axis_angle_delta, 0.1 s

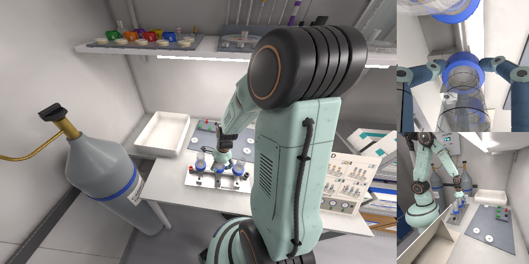R 319 -110 111, 0 0 -100, 28 -96 0, 51, tips 0 -33 145, 30 16 145, -29 17 145. Base. Camera 40 171 724, 63 -35 -69, -48 -87 0

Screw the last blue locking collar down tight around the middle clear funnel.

position: 0.0 -0.2 -0.1; rotation: 0.00 0.00 -1.00 26.5; gripper: 3.7; thumb: 0.0 3.1 -1.5; index: -4.2 -1.9 -2.6; middle: 3.8 -2.2 -2.4
base: 0.0 0.0 0.0
